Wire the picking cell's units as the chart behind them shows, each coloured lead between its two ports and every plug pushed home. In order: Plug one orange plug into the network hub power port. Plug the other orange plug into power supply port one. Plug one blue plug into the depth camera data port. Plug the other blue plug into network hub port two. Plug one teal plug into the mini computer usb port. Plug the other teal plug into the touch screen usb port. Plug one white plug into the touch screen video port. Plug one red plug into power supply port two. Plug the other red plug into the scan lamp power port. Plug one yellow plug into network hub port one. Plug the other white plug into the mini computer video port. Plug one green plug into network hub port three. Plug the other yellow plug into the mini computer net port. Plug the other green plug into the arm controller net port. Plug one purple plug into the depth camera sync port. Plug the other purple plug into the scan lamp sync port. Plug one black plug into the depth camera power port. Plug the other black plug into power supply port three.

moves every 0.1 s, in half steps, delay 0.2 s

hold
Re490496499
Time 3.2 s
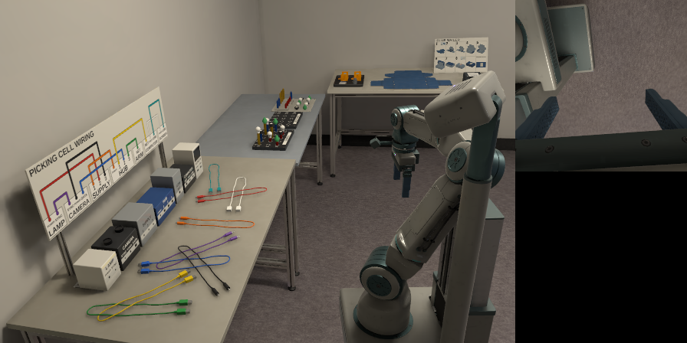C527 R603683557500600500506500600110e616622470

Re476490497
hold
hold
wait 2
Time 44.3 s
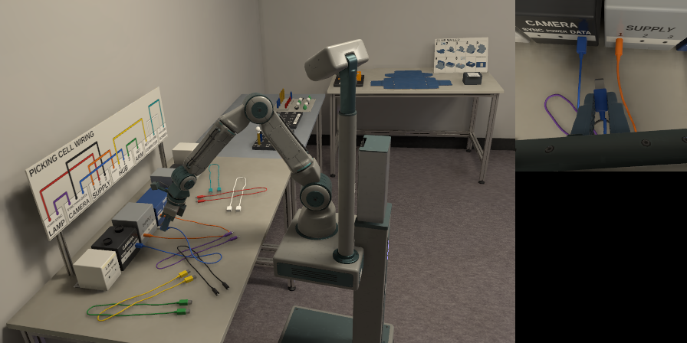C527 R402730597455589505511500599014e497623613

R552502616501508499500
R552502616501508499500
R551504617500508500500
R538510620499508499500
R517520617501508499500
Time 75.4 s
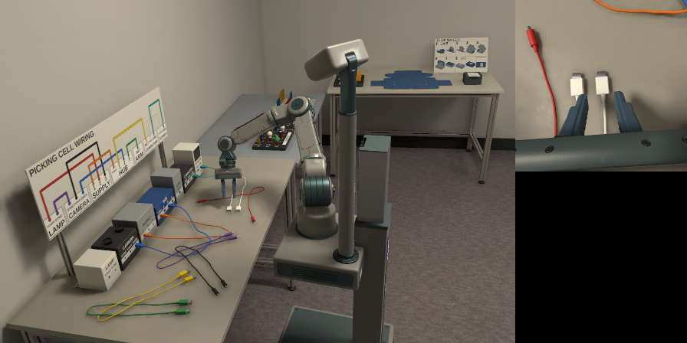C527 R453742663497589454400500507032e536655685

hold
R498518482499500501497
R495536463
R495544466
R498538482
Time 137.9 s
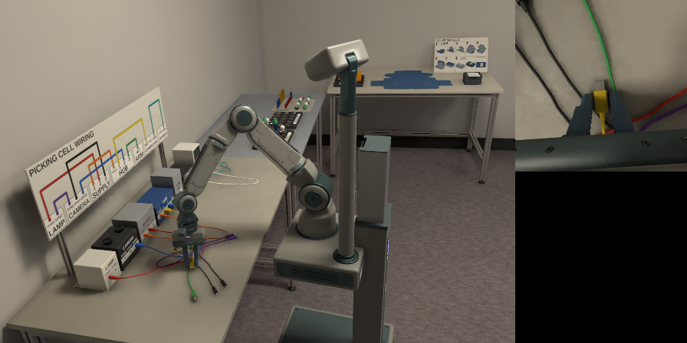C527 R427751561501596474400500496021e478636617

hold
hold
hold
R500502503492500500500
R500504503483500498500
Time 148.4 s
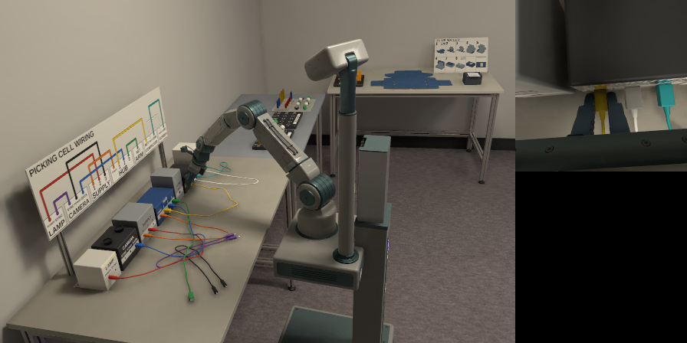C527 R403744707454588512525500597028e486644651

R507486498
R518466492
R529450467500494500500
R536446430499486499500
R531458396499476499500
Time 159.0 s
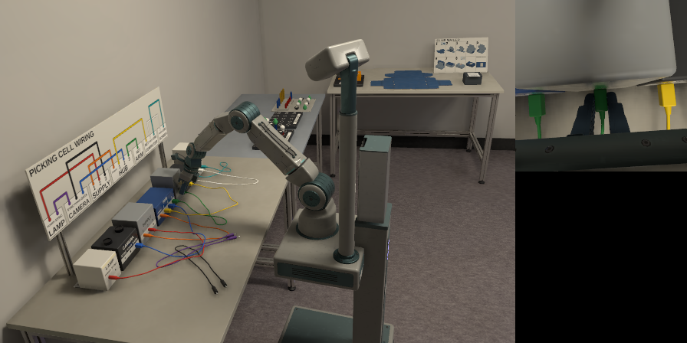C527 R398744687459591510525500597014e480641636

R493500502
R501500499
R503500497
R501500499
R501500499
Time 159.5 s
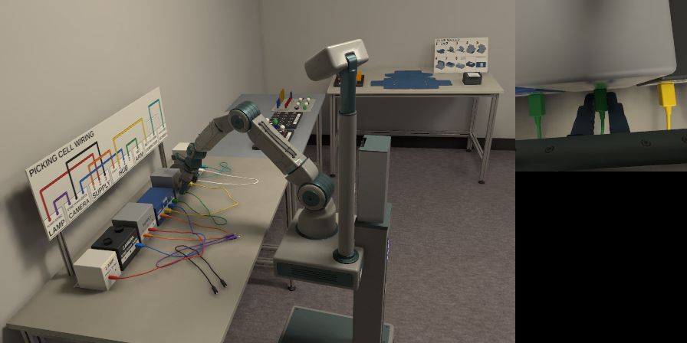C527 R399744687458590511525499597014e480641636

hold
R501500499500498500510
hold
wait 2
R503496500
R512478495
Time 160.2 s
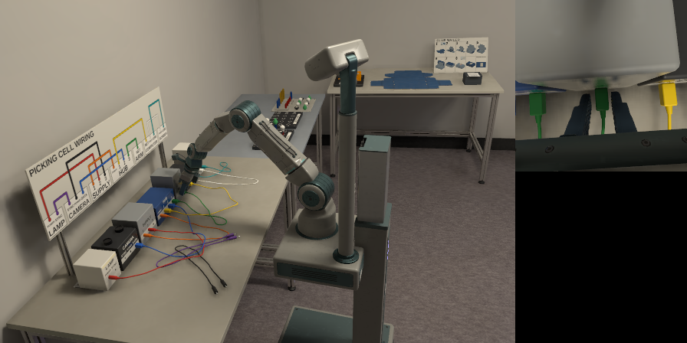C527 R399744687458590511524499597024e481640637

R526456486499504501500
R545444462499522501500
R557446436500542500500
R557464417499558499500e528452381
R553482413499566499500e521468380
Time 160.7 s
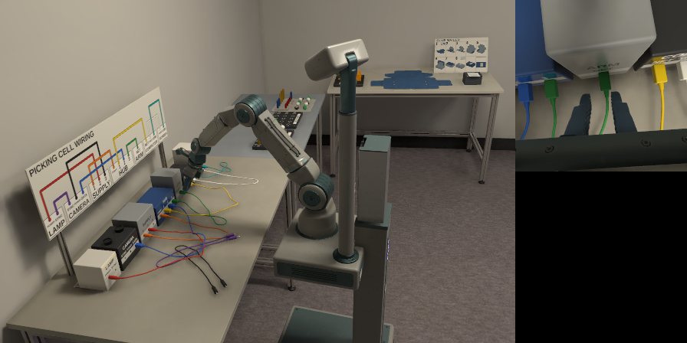C527 R406736682458590515534500594024e486633631

R548494419500570500500e511484382
R546494421500570500500e509494385
R545494425500570500500e504506384
R547496429501570499500
R545496428501570499500
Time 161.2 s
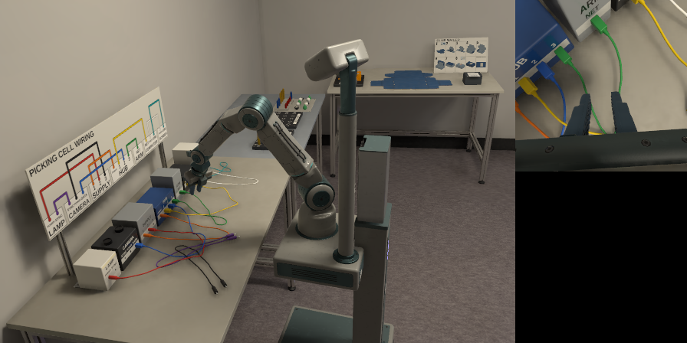C527 R419731660474590535581501558024e492625601

R545494425503572500500
R545494425503574500500
R546494424501574499500
R545494422500572500500
R546494421500572500500
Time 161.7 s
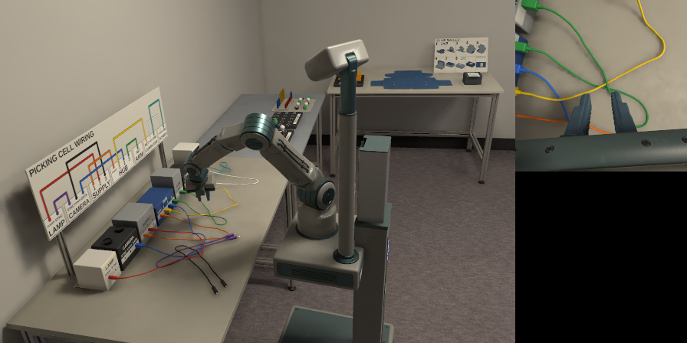C527 R433730639504590544600500491024e493634568

R549494418501574499500
R549494412500574497500
R550500408499572499500
R552506405499572499500
R548530409500570497500
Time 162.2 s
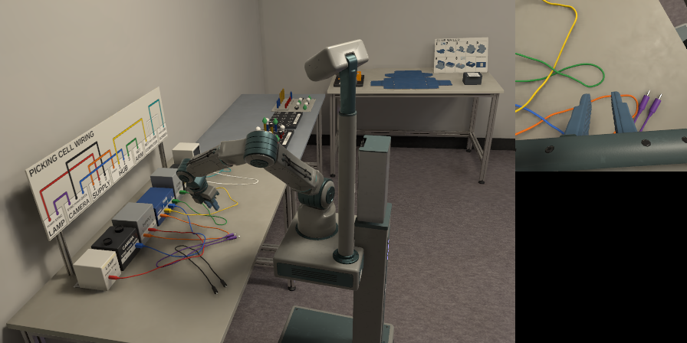C527 R444728619528589535577500437024e495640556

R538558421500564497500
R525568448500546500500
R513556474500524500500
R505534491500510500500
R500514500
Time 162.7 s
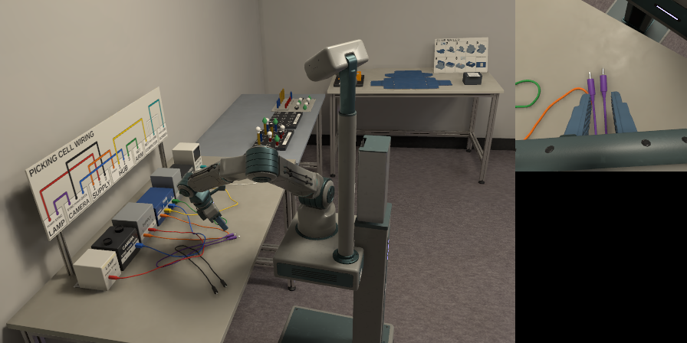C527 R455740601542589516535501406024e495648546

hold
R500500500
R500500500500500500496
R516508506
R539520513497500500500
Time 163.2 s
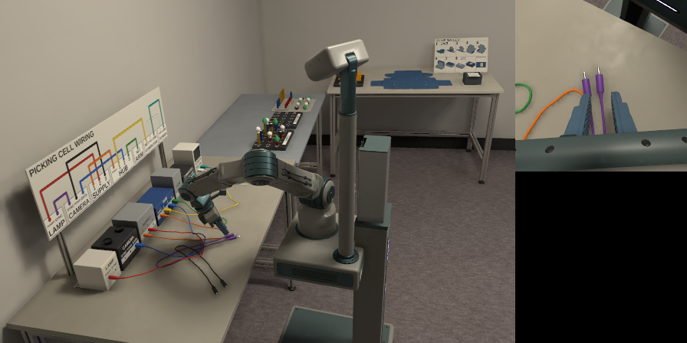C527 R455743600543589515533501405024e494650545

R550526515
R548526516
R532528509500498500500
R514534505
R501528501
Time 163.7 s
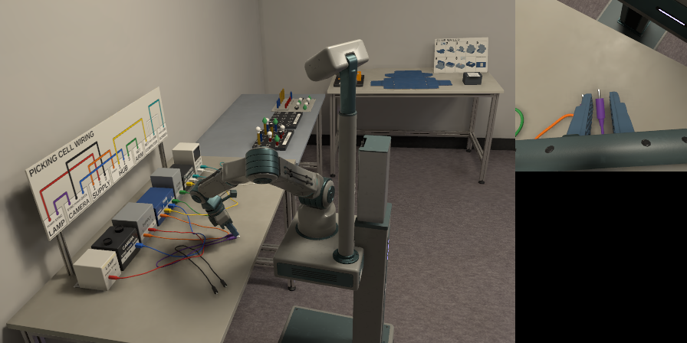C527 R465748603543589514533499405020e495649545

hold
R498502496
R495500490e502508491
R489500488
R485500492
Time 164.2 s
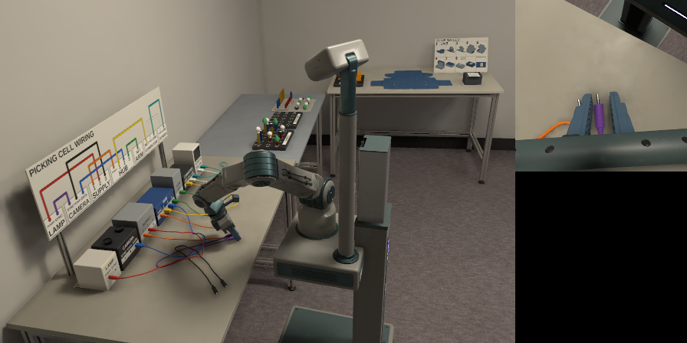C527 R465752603543589515533499406020e494651545

R483500495
R486502495
R490502496
hold
hold
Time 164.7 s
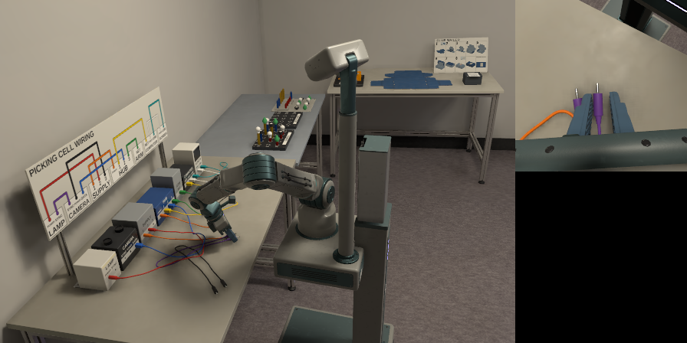C527 R462752601543589515533499406020e493653544

R499502499
R499502499500500500479
hold
hold
hold
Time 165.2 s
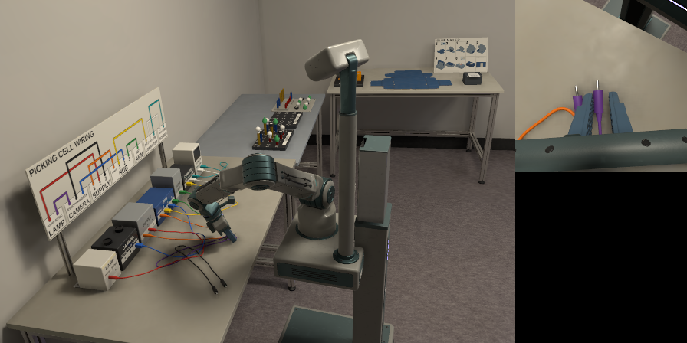C527 R461752601543589515533500406011e493653543

R500500500
R500484500
R504458501
R519430512
R537410525
R557408538500488500500
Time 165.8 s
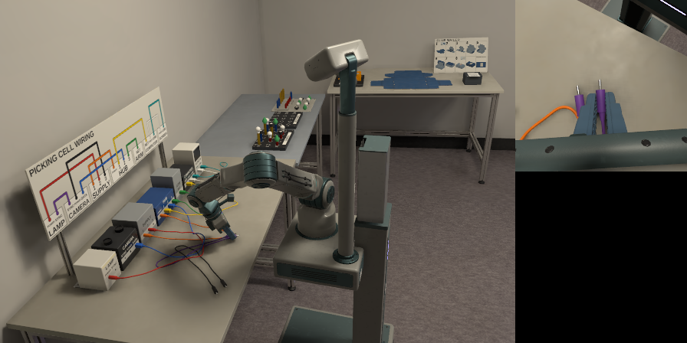C527 R462747601543589515533500406010e497648545

R573414544501472499500
R565412520501458499500e614438516
R539404484501450499500
R505406449501442499500
R479414425501438499500
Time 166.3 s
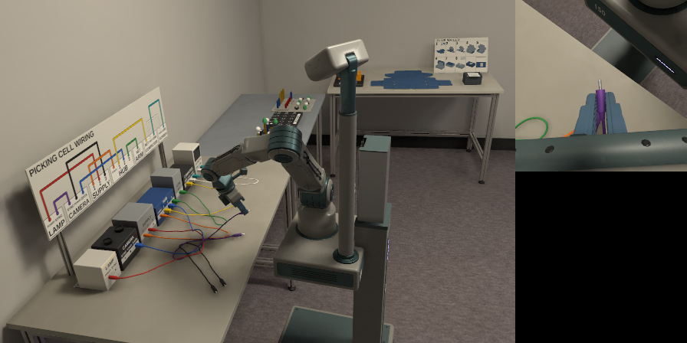C527 R475725609539590521549500413010e517633550

R457428413503436497500
R441438407501432499500
R425456409500430500500e515492513
R413476414500428500500
R399500427500428500500
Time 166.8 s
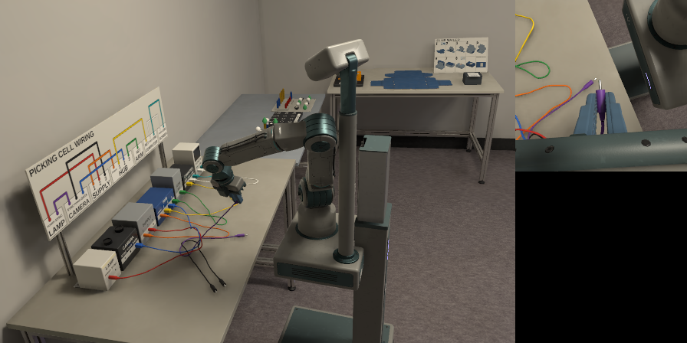C527 R469704590521589540588500453010e540628551

R393522437500428500500
R390542453499426501500
R389556463499426501500
R389562468499426501500
R388566470499428501500
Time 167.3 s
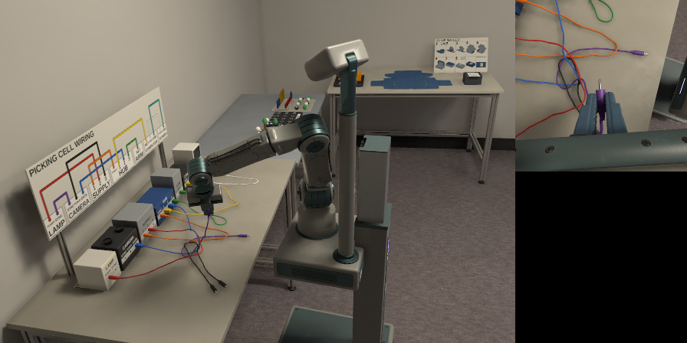C527 R440707571490589544597499524010e528630551

R388568473497430503500
R388570473497432503500
R390568477499434501500
R389568484499438501500
R389568498499444501500
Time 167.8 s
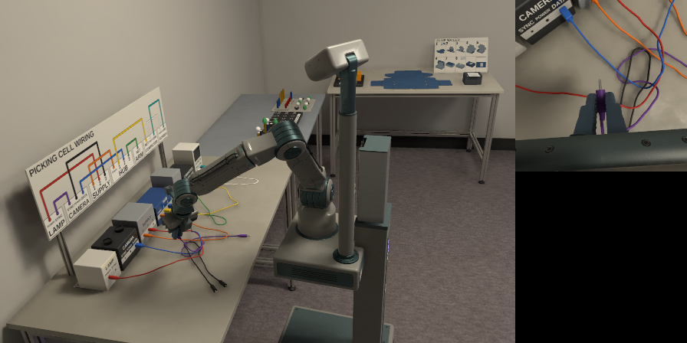C527 R414723564468589531569499573010e513633552

R390566509499450501500
R399560517499462501500
R409550521499478501500
R430534518499490501500
R454516513
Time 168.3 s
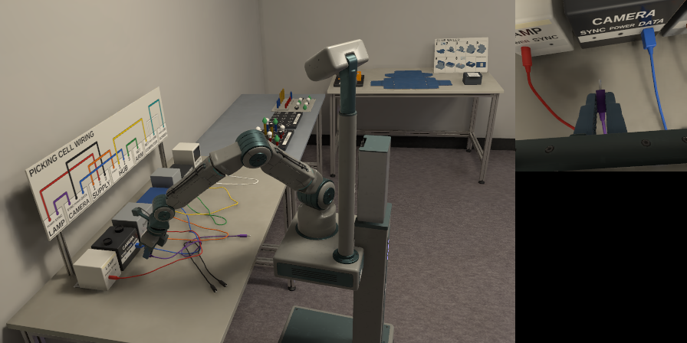C527 R383741564457589512526499596010e483645563

R478506507
hold
R499502501
hold
hold
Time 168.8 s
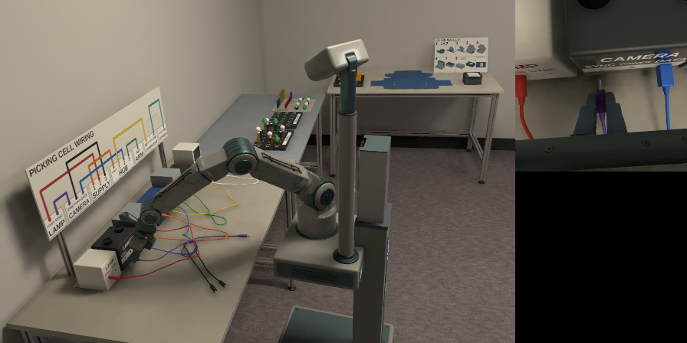C527 R375744566456589511524500597010e478649565

hold
hold
hold
R495500503
R489498506
R488500508
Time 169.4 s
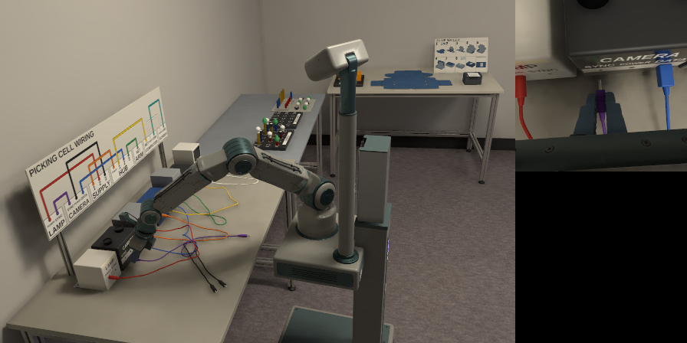C527 R375745566456589511524500597010e477649565

R490500505
R492500503
R490498502
R483498504
R479498505
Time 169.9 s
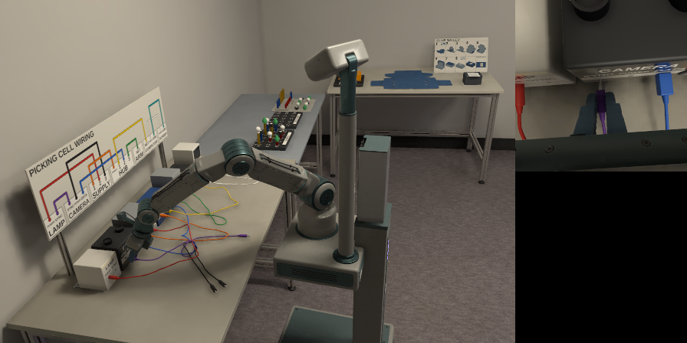C527 R372745567456589511524500597010e475651566

R475498507
R476498506
hold
R485498502
hold
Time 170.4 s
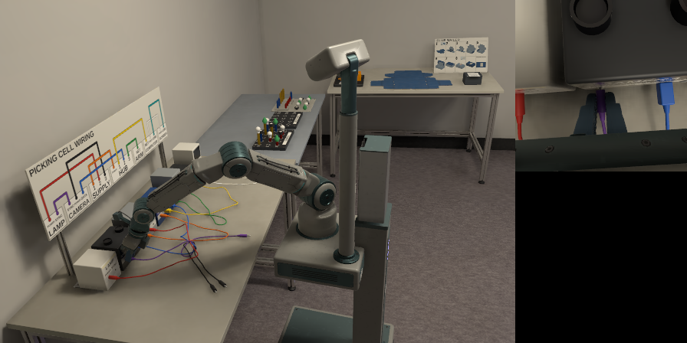C527 R369745568457590511524500597010e472653567

hold
R494498500
R501498499
hold
R503498500
hold
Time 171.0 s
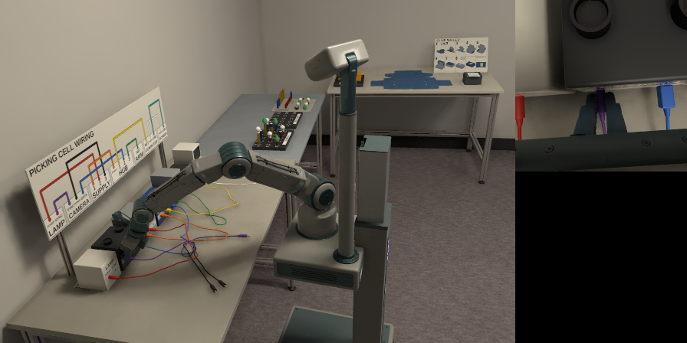C527 R369745568456589511524500597010e473652567

hold
R501498499500500500514
hold
hold
hold
R509488502
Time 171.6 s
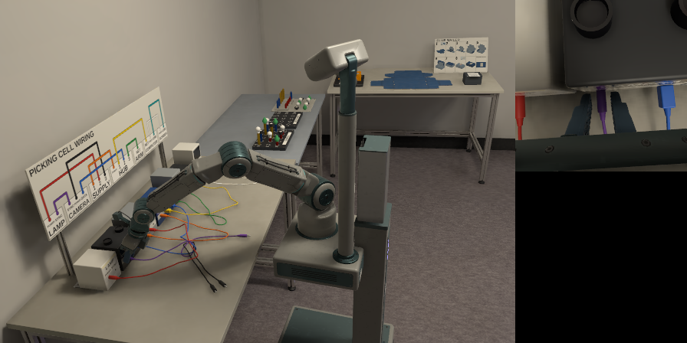C527 R369745568456589510524500597024e473652567

R523466501
R544448504500486500500
R567446512500462500500
R581458524501442499500
R584476529501430499500
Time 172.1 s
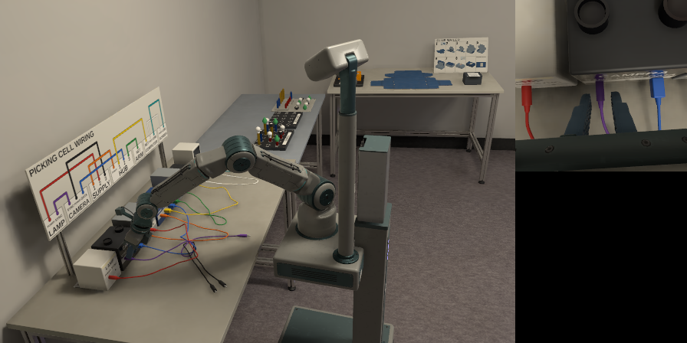C527 R374738567456589509520500598024e478646568

R580492528500424497500
R575496527499424499500
R574494525499424499500
R572494524500424500500
R569496524500424500500e519492584
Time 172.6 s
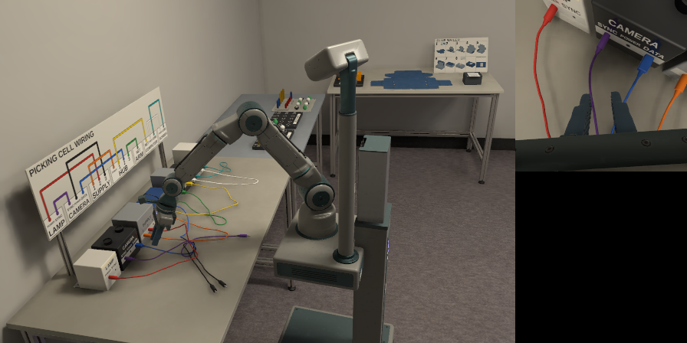C527 R395732574459589482460500592024e489628598

R567498524499424499500
R568496523500424497500
R568496526500424497500
R568496526500424497500
R567498527498426496500
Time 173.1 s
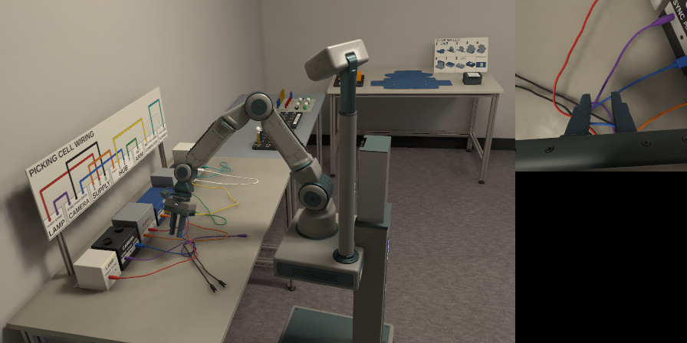C527 R415730581482589459408499539024e495625622

R568498529498426496500
R568496531499424499500
R570496533499424499500
R571496534500424497500
R572496537501424499500
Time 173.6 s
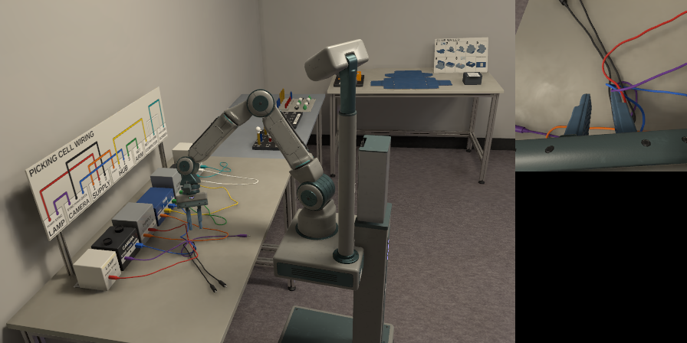C527 R431729588509589456402499478024e496626629

R573496538501426499500
R575500540500426497500
R576510541500424497500
R570528541501428499500
R562550536501432499500
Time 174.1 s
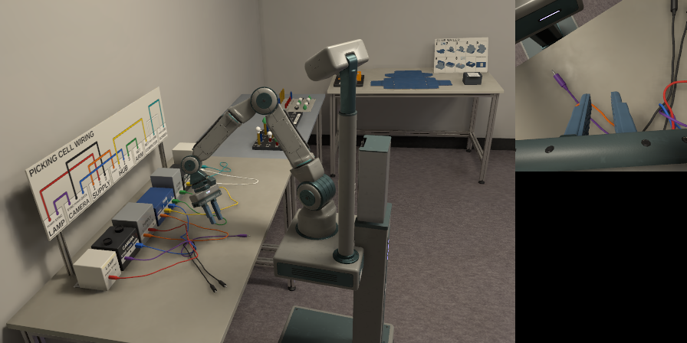C527 R451728597535589472439500421024e500625631

R541562526501444499500
R519558514501466499500
R506540505500484500500
R501518501
R501504501
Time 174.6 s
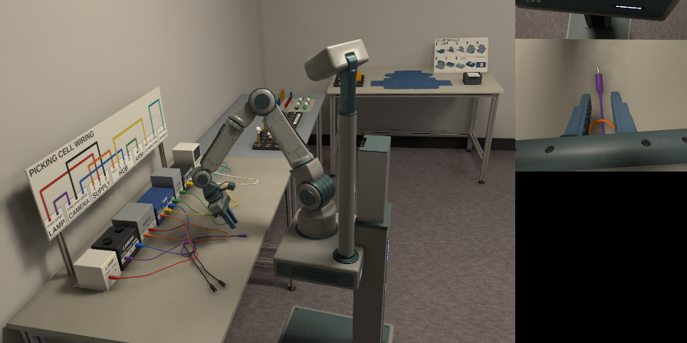C527 R464742605545589495489500401024e495629634

hold
hold
R520516499500504500500
R538534496500506500500
R538544496500506500500
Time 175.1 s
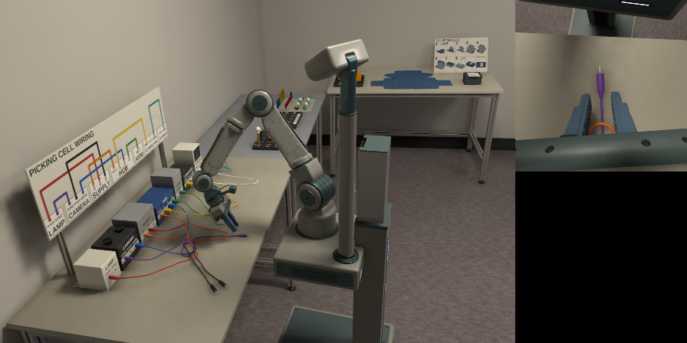C527 R464743605545589495490500400024e495629634

R521540497
R508526500
hold
hold
R500502500500500500475
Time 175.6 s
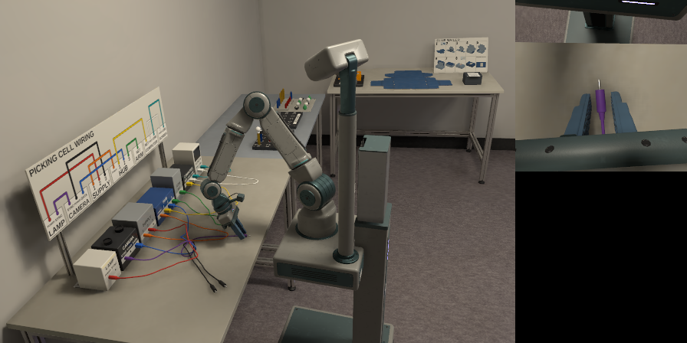C527 R471752605545589494487500401024e493631636

hold
hold
hold
R501498501
R504474498
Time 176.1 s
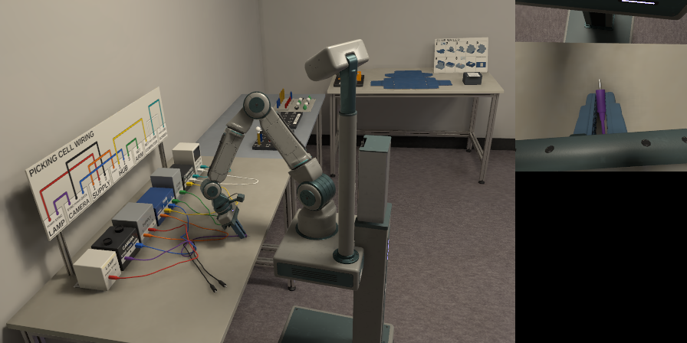C527 R471752604545589494487500401010e493631636

R509446490500504500500
R526430464500516500500
R542426438500532500500
R546424421500546500500
R543422415499556499500
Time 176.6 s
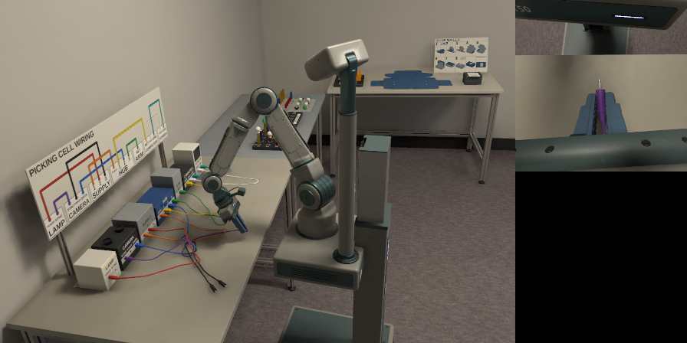C527 R475741600544589490479500402010e505622628

R529414416499562499500
R511406421499564499500
R492400428497566500500
R475396438497566500500
R467394444497566500500
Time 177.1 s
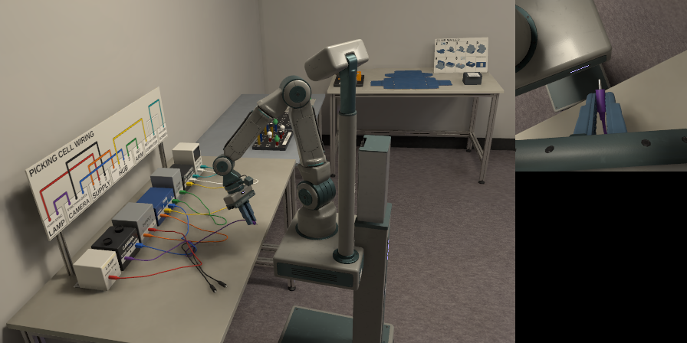C527 R482721581535590473437501423010e529612608

R466394445497562500500
R467396447497556500500
R467400450499550499500
R472418462499538499500
R479440473497524500500
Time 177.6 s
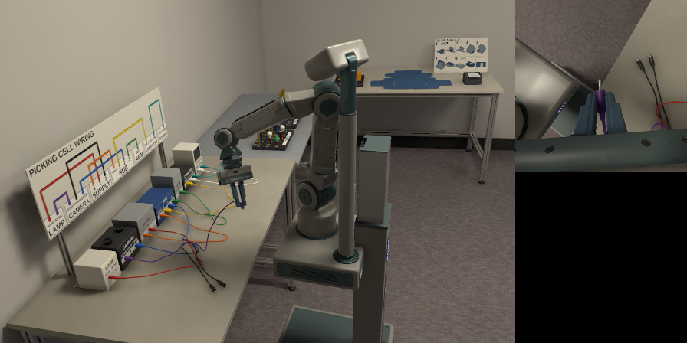C527 R473691564511590457404500474010e552615582

R488466487497512500500
hold
hold
hold
R500500500
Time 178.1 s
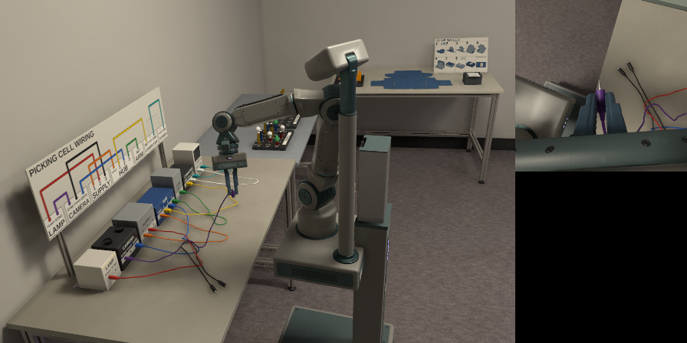C527 R470681559505589455401500489010e554616580

hold
hold
hold
hold
hold
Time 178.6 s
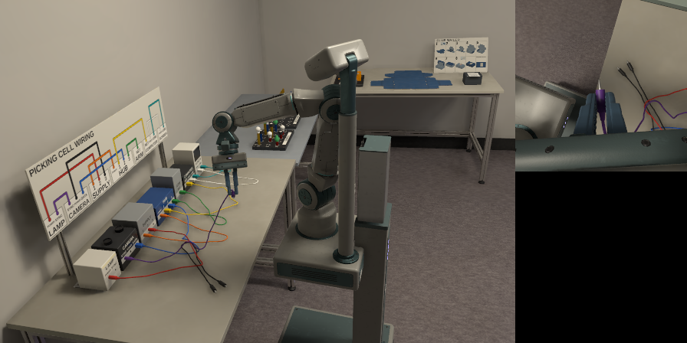C527 R470681559505589455401500489010e554616580

hold
hold
hold
hold
hold
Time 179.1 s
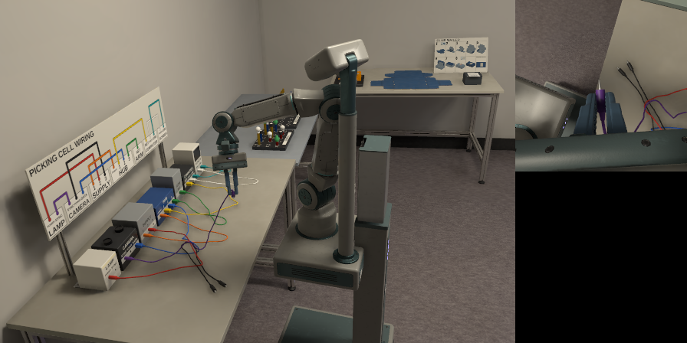C527 R470681559505589455401500489010e554616580

hold
hold
hold
R483508483500508500500
R465516461500518500500
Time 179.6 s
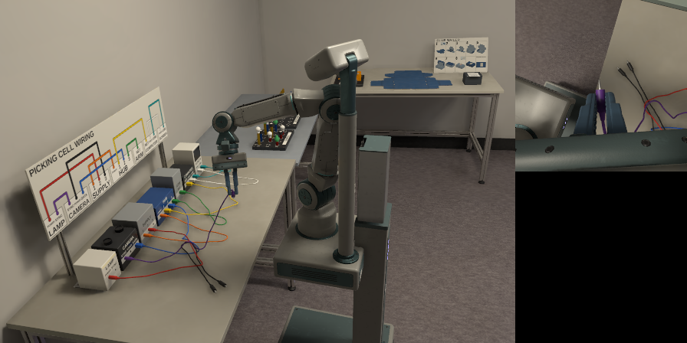C527 R470681559505589455401500489010e554616580

R444526440500528500500
R432532429500536500500
R440528436499534501500
R450522451499530501500
R459518456500528503500
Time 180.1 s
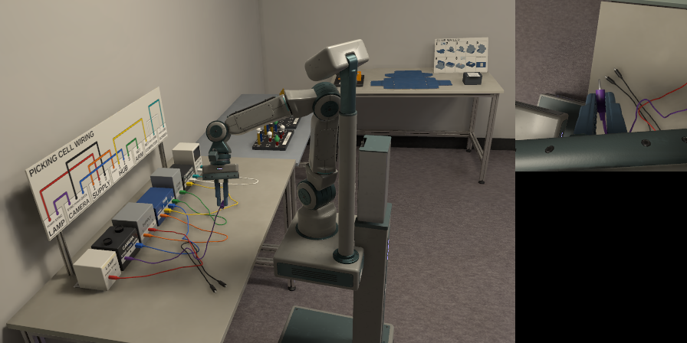C527 R460686548498589455400501507010e546614584

R458518457501528501500e464500508
R448522451499534501500e473512455
R437528444499542501500e484528398
R430540440500548500500
R416550444501554501500
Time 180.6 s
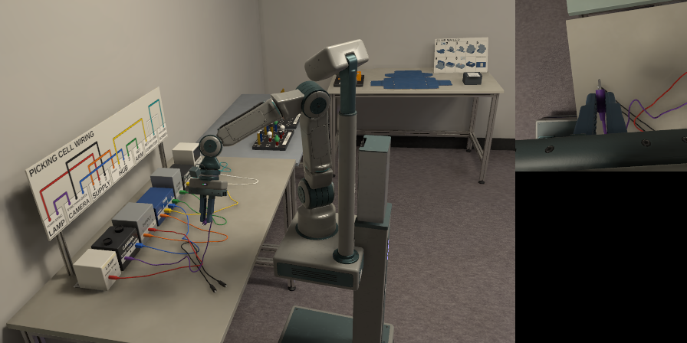C527 R447691535485589457406500534010e537614584

R405560459499562501500
R401570476499564501500
R402574502499564501500
R408576534500564503500
R417576554500564503500
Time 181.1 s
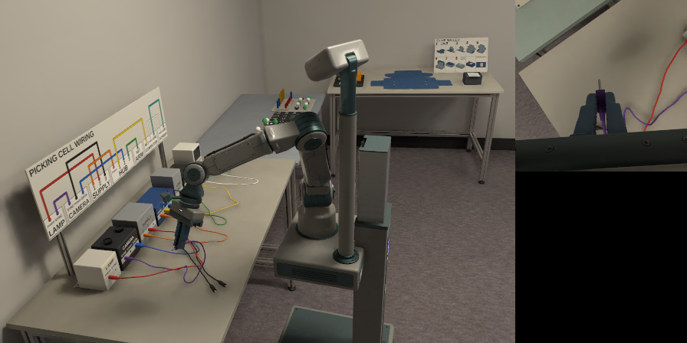C527 R422707523465589472439500579010e526634546

R422576567499562501500
R422574570500558500500
R420572566500554500500
R415570556501550501500
R409568545501546501500
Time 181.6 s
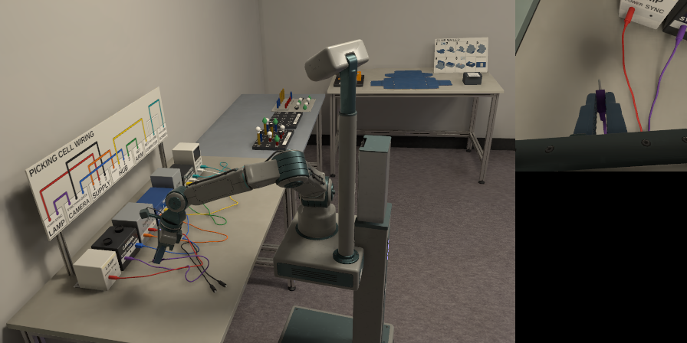C527 R401727538456589495490500599010e510655532

R406562537501538501500
R411552528499524501500
R425538521499512501500
R447520514
R469506507
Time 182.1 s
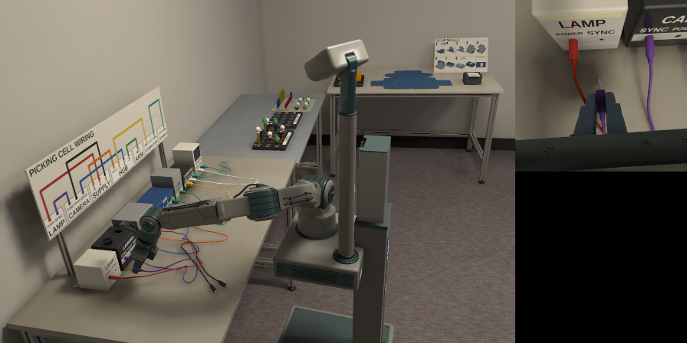C527 R379742548456589510522500597010e491674531

R487500502
R496498502
R500498500
hold
hold
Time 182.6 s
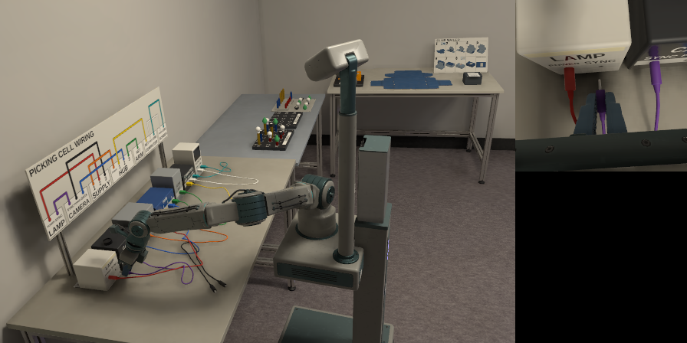C527 R371745550456589511524500597010e483679535

R496494504
R493490507
R491492508
R490498505
R490500505
R489500503
